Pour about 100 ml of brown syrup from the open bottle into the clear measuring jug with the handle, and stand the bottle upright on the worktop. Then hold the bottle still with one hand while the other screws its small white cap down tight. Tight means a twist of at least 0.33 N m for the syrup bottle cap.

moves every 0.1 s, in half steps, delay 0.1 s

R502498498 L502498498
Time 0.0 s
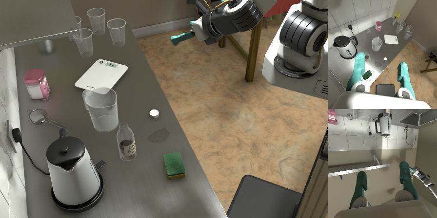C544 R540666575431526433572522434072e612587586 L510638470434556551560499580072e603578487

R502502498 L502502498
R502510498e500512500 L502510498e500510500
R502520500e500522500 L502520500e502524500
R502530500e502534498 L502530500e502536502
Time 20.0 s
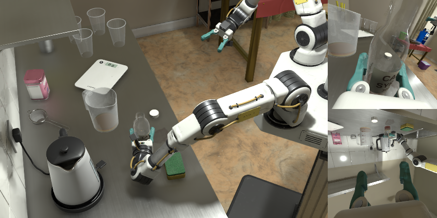C544 R540719575431526433572522434072e612640586 L472758496495500600600500505061e530702455

hold
hold
hold
hold
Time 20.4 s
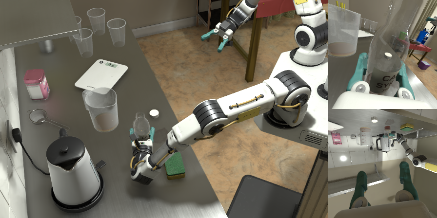C544 R540719575431526433572522434072e612640586 L472758496494500600600500506061e530702455

hold
hold
hold
L502498500500500500500
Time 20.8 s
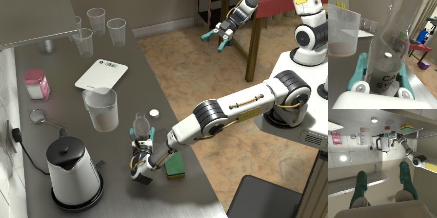C544 R540719575431526433572522434072e612640586 L472758496494500600600500506061e530702455

hold
hold
hold
hold
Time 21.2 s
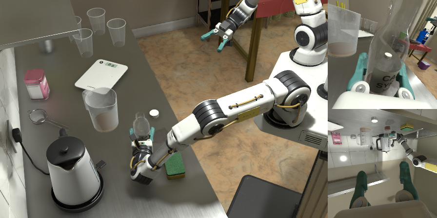C544 R540719575431526433572522434072e612639586 L472758496495500600600500505061e530701454

hold
hold
hold
L502498500500500500511
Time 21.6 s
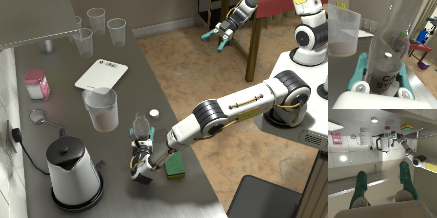C544 R540719575431526433572522434072e612639586 L472758496494500600600500506061e530701454

hold
hold
hold
hold
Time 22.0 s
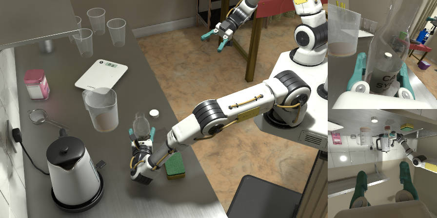C544 R540719575431526433572522434072e612639586 L472758496495500600600500505072e530702455

hold
hold
L503498492
L505498483
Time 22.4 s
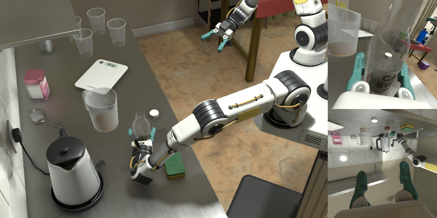C544 R540719575431526433572522434072e612639586 L472758496494500600600500506072e530702454

L506490467498500500500
L507478452496500499500
R499500494505498505500 L507456442492500499500
R493504484510498512500 L507430442488500500500
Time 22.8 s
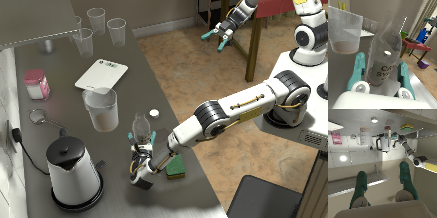C544 R540719574431526433572524435072e612639586 L473754487494503600600499506072e532698451

R483510472518494524500 L508408459480500500500
R475514461528492534500 L510398488471500501500
R463520444538490546500 L512404523459502501500
R458524431547490553500 L513420553451504501500
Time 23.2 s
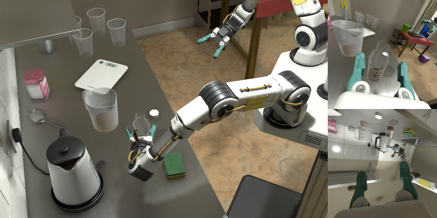C544 R533722565429523433567552447072e608642587 L474735483494523597600501506072e536673453

R453526426552488558500 L513436572449504501500
R451528422556488561500 L514446580449504503500
R449528422556492561500 L515454584449504503500
R451528422558494560500 L515460584449504503500
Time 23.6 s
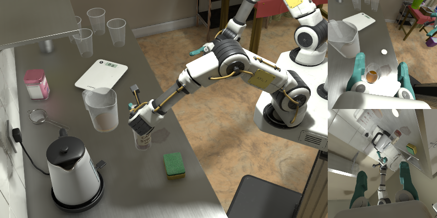C544 R522728550426518435539590480072e596649587 L477723499495557582600504503072e545651469

R451528424558494560500 L515466586449504501500
R451528426558494560500 L515476584449506501500
R449528423560494560500 L515492582447506500500
R451528424560496558500 L512512577447506500500
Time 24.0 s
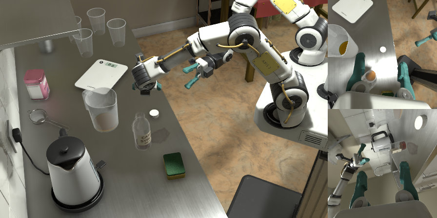C544 R511735534423512438498598522072e584658581 L479719516497583556600505497072e553643483

R451528424560498558500 L511538571449506499500
R451530426561500556500 L513564563451506499500e487528579
R451532426563502556500 L511588551455504500500e484544597
R452530430561502556500 L509604538462504499500e485562605
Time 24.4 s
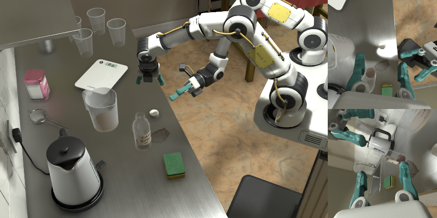C544 R501740520420508440465575556072e576665571 L481729528499596527600503492072e553646495

R452532432561502554500 L508612524468504498500e486572597
R453534434562504552500e480556409 L508614514474502499500e488580587
R459530446555504545500e492550401 L505600505480502500500e491576570
R468524455546504539500e501546409 L506582501486502499500e491566547
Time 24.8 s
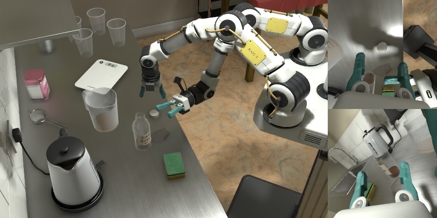C544 R489749505417502444445522581072e569679550 L482754533500600504599500489072e550664518

R479516472531504528500e506534436 L504556499492500501500
R489510484521502516500e501528462 L504536499496500501500
R495504493511502508500e501514482 L504516501
hold
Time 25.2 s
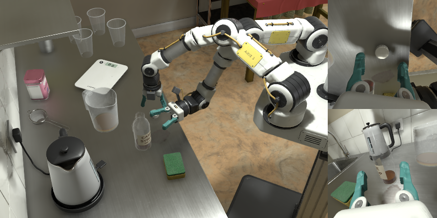C544 R486751500417500445445501583072e569684541 L482763533500600500599500489072e549670521

hold
hold
hold
L502498500
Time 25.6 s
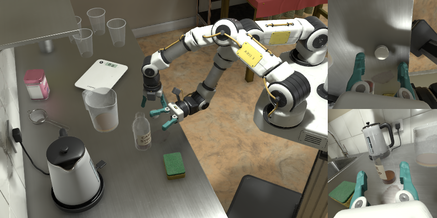C544 R486752500416500445445500584072e570685540 L482763533500600500599500489072e549670521

hold
R504496503
hold
R504496503
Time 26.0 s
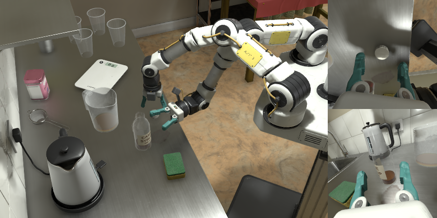C544 R486751501416500445445500584072e570685541 L482763533500600500599500489072e549670521

hold
hold
hold
R496502497 L502504500500500500480
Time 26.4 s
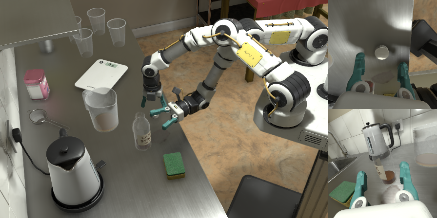C544 R486751501416500445445500584072e570684541 L482763533500600500599500489072e549670521

R487508492e501522484 L502514500
R473518481e504542468 L500526500
R461524470e504560466 L500534500
R457522468e506566469 L502534500
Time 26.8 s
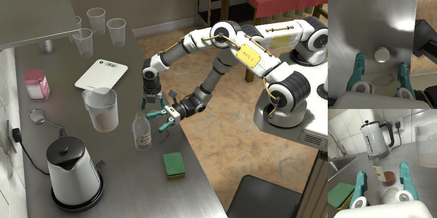C544 R481754498416500445445500584072e570689537 L482768533501600500599499489070e548672521

R461516470e506564477 L504528501e494512499
R468508474 L504520501e492518501
R473504479 L502514500e497518504
R479500484 L502506502e498512502
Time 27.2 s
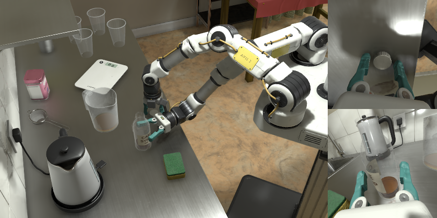C544 R472758492416500445445500584072e571702533 L482774533501600500599499489052e546676522

R484498489
R493498495 L504498501
hold
hold
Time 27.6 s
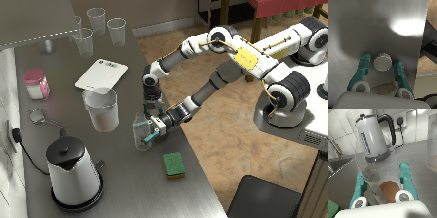C544 R469758490416500445445500584072e571708533 L482774533500600500599500489052e546677522

hold
R504496501500500500479 L502498500500502500474
hold
hold
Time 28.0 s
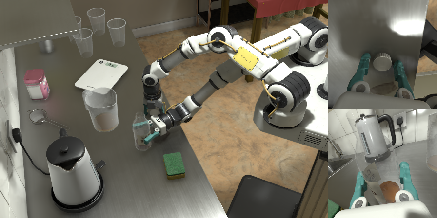C544 R469758490416500445445500584072e571707533 L482774533500600500599500488052e546677522

hold
hold
hold
L504496501
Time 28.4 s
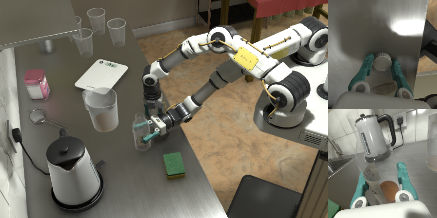C544 R469758490416500445445500584061e571707533 L482774533500600500599500488036e545677522

L504486501500498500500
L502474500500492502500
L502456500500476502500
L504440501500458500500
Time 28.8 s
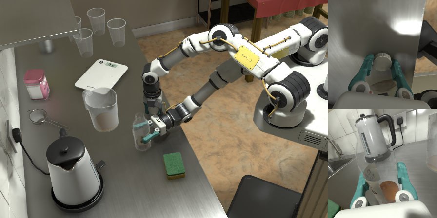C544 R469758490416500445445500584060e571707533 L482769533500600500600500496036e547674522

L504430501500440500500
L504432501500426500500
L502436500500418500500
L502440500500416498500
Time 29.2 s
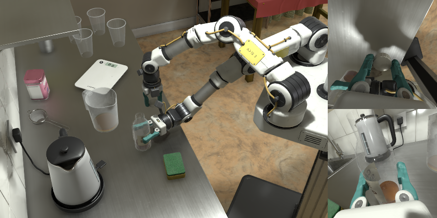C544 R469758490416500445445500584060e571707533 L482755533499600500589500545036e552668523

L504446501498418498500
L504450503498418500500
L502452500500418500500
L502452498500416500500
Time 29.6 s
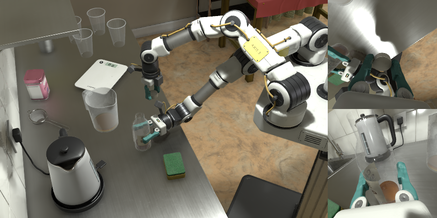C544 R469758490416500445445500584060e571707533 L482746533500600500554500584036e555666525

L501456496500416500500
L501458494500416500500
L500460490500418500500
L501462486500416500500
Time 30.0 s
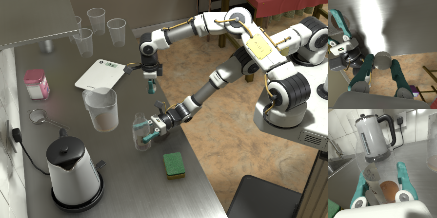C544 R469758490416500445445500584060e571707533 L481736531500600500489500599036e558664526

L500466480500416500500
L498470477500418500500
L497474471498416500500
L496476469500416500500
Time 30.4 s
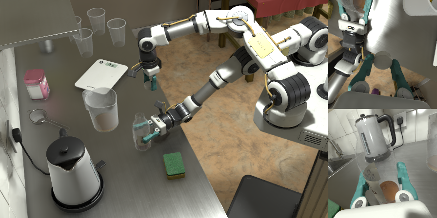C544 R469758490416500445445500584061e571707533 L481730527500600500440499580036e559664526

L495480462500416500500
L493482458500416500500
L493486452500416500500
L493490450500418500500
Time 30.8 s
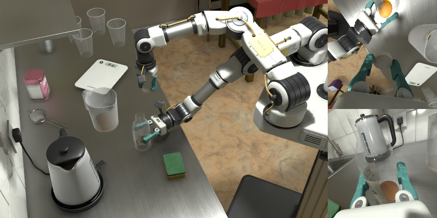C544 R469758490416500445445500584060e571707533 L479726519499600500405499531036e558665526

L490494443500418500500
L489498441500418500500
L491500439500416500500
L491502439500418500500
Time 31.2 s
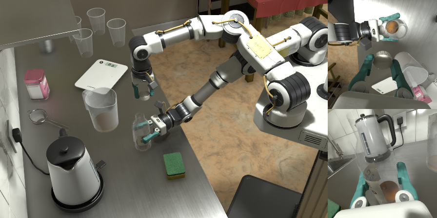C544 R469758490416500445445500584060e571707533 L475726505500600500407500463036e553668524

L490506443500424500500
L493510450500434500500
L495512462500448500500
L497514473498462500500
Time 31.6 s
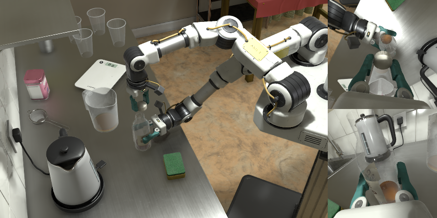C544 R469758490416500445445500584060e571707533 L473728495500600501432500427036e549670521

L499516484498476502500
L501516492500488502500
hold
L504500501500498500500
